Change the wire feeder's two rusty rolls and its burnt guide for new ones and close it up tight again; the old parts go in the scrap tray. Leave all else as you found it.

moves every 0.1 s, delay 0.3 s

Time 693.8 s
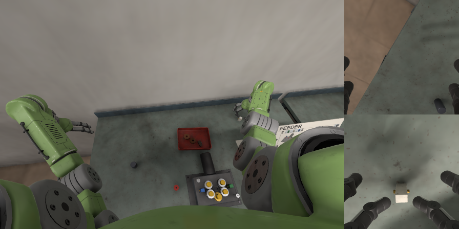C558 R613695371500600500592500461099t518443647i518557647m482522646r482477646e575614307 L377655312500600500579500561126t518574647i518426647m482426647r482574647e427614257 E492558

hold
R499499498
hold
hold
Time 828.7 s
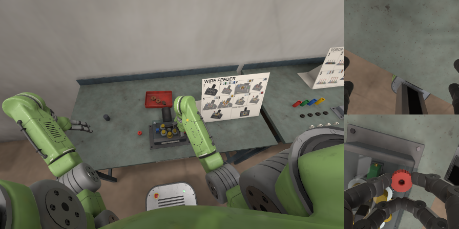C558 R509677331501600501541500409018t518483645i518517645m482504645r482495645e539626261 L377653312500600500579500561126t518574647i518426647m482426647r482574647e427612257 E492558

R500499499500502500500
R499499499500503500500
hold
R499499499501503501500i499454467
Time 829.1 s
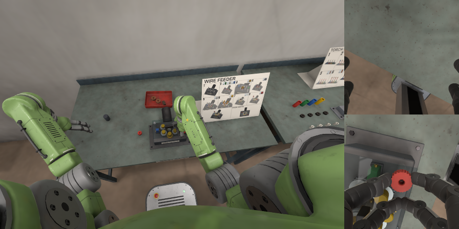C558 R509677331501600500538500408018t518483645i518517645m482504645r482495645e539626261 L377653312500600500579500561126t518574647i518426647m482426647r482574647e427612257 E492558

R499499499501504501500i499454467
R499499499500504500500i499454467
Ri499454467
Ri499454467
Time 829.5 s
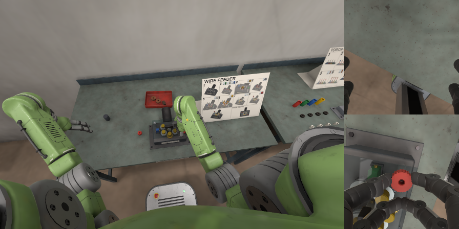C558 R509677331501600501535500406018t518483645i518517645m482504645r482495645e539626261 L377653312500600500579500561126t518574647i518426647m482426647r482574647e427612257 E492558

Ri498454467
Ri498454467
Ri498454467
Ri498454467
Ri498454467
Ri498454467
R500499499500502500500i498454467
R500499499500504500500i498454467
R500499499500505500500i498454467
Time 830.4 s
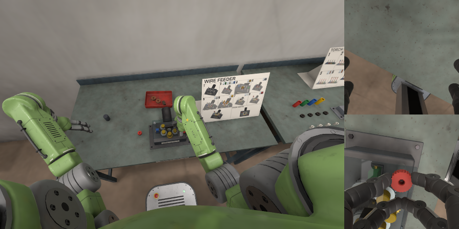C558 R509677331501600501533500405018t518483645i518517645m482504645r482495645e539626261 L377653312500600500579500561126t518574647i518426647m482426647r482574647e427612257 E492558

R500499500500506500500i498454467
R500499500500506500500i498454466
R501499500500505500500i498454467
R500499500500505500500i498454467
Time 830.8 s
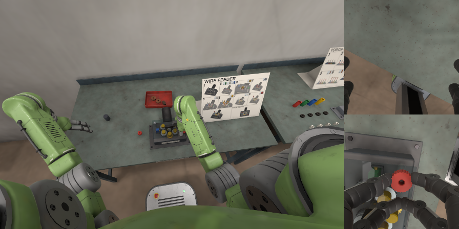C558 R509677332501600500528500404018t518483645i518517645m482504645r482495645e539627261 L377653312500600500579500561126t518574647i518426647m482426647r482574647e427612257 E492558

R500499500500505500500i498454467
Ri498454467
R500499500500502500500i498454467
Ri497454467
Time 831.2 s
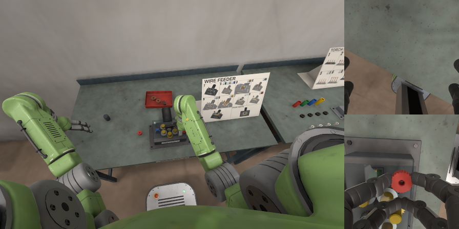C558 R509677332502600500521500402018t518483645i518517645m482504645r482495645e539627262 L377653312500600500579500561126t518574647i518426647m482426647r482574647e427612258 E492558

Ri497454466
Ri497454466
Ri497454466
Rt502532482i497454466
Ri497454466
Rt501525487i498462477m500466475r500535475
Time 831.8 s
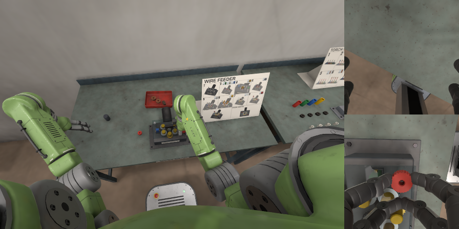C558 R509677332502600500519500402018t518483645i518517645m482504645r482495645e539627263 L377653312500600500579500561126t518574647i518426647m482426647r482574647e427612258 E492558

Rt499509497i499485495m500487494r500513494
Rt499500500i500500501m500500501r500500501
Rt499499500i500501500m500501500r500499500
Rt500498499i500501499m500501499r500499499
Rt500498500i500501499m500501499r500499499
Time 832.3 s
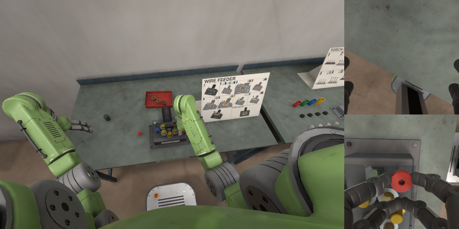C558 R509677332502600500519500402019t518483645i518518646m482504645r482495645e539627263 L377653312500600500579500561126t518574647i518426647m482426647r482574647e427612258 E492558

Rt500494500i500504500m500506500r500493500
Rt501492501i500509500m500516501r500484501
Rt501494501m500517501r500484501
Rt501498501i500503501
